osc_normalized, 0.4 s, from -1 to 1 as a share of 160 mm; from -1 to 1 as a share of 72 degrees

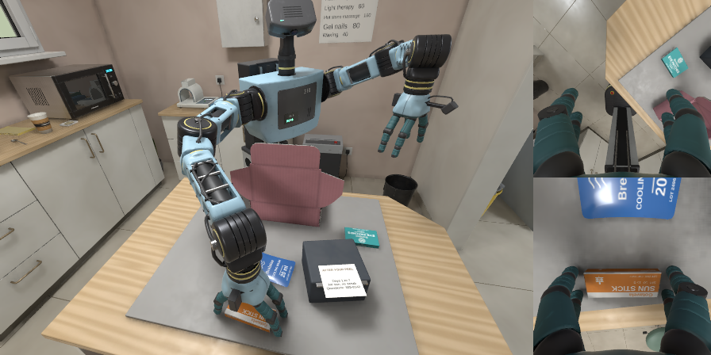R 535 -526 923, 0 0 -100, 84 54 0, 112, tips 19 -66 131, 19 66 131, -19 66 131, -19 -66 131. L 519 3 1127, 0 0 -100, 0 -100 0, 112, tips 19 66 131, 19 -66 131, -19 -66 131, -19 66 131. Base. Camera 780 -643 1420, -68 49 -54, 61 79 -4

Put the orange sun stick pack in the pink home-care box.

[0.000, 0.000, 0.000, 0.000, 0.000, 0.000, -0.50, 0.000, 0.099, 0.008, 0.000, -0.135, 0.014, 0.000, -0.138, 0.016, 0.000, 0.134, 0.015, 0.000, 0.000, 0.000, 0.000, 0.000, 0.000, -1.00, 0.000, 0.000, 0.000, 0.000, 0.000, 0.000, 0.000, 0.000, 0.000, 0.000, 0.000, 0.000, 0.000, 0.000, 0.000]
